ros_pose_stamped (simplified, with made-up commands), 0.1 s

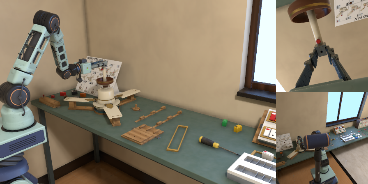R 664 152 325, 100 -1 0, 1 100 0, 31. Base. Camera -428 -1174 689, 69 65 -31, 68 -74 -3
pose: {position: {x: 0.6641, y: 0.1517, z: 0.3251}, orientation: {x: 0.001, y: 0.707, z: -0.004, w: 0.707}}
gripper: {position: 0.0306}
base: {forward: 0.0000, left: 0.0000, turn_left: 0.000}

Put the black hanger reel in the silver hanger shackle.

pose: {position: {x: 0.6641, y: 0.1517, z: 0.3251}, orientation: {x: 0.001, y: 0.708, z: -0.004, w: 0.707}}
gripper: {position: 0.0418}
